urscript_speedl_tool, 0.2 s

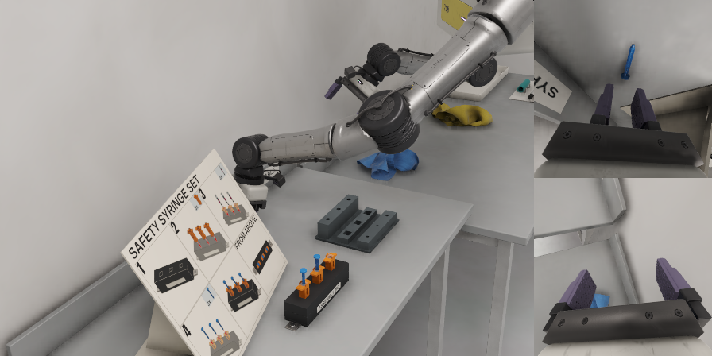R 181 686 1879, -66 74 -7, -64 -52 56, 94. L -98 792 1426, -21 97 -13, 53 0 -85, 30. Base. Camera 837, -2 43 90, 100 5 0

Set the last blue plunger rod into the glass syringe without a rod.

speedl(in_tool([0.000, 0.000, 0.000, 0.00, 0.00, 0.00]), a=5) # right
rq_move(0) # right
speedl(in_tool([0.009, -0.001, 0.034, 0.00, 0.00, 0.00]), a=5) # left
rq_move(189) # left
set_base([0.000, 0.000, 0.00])
